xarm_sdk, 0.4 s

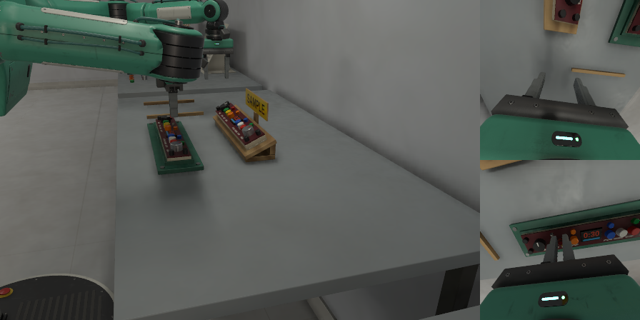R 501 113 876, -1 -1 -100, -1 -100 1, 11. L 677 311 943, 0 0 -100, -100 7 0, 60. Base. Camera 374 -1029 1179, 26 89 -37, 96 -28 0
right.set_servo_cartesian([501.5, 112.6, 875.8, 179.6, 0.5, -0.5])
right.set_gripper_position(84)
left.set_servo_cartesian([677.2, 311.3, 943.5, -179.9, 0.2, -93.8])
left.set_gripper_position(461)
base.move(0.0, 0.0, 0.0)

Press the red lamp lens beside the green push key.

right.set_servo_cartesian([506.1, 133.4, 875.8, 180.1, 0.2, -0.4])
right.set_gripper_position(0)
left.set_servo_cartesian([677.1, 310.8, 943.7, -179.9, 0.4, -93.8])
